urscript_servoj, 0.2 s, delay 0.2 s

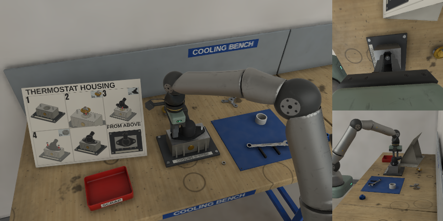R joints -14 27 23 87 -11 68 129, 513 275 952, 0 0 -100, 100 -1 0, 19. Torso joints 402. Camera -142 477 1657, 73 -19 -66, -26 -96 -1
servoj([-0.2458, 0.4767, 0.3932, 1.5124, -0.1884, 1.1902, 2.2471])
rq_move(210)
set_torso([0.402])

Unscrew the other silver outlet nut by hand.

servoj([-0.2848, 0.4697, 0.3370, 1.5125, -0.1603, 1.1864, 2.4757])
rq_move(255)
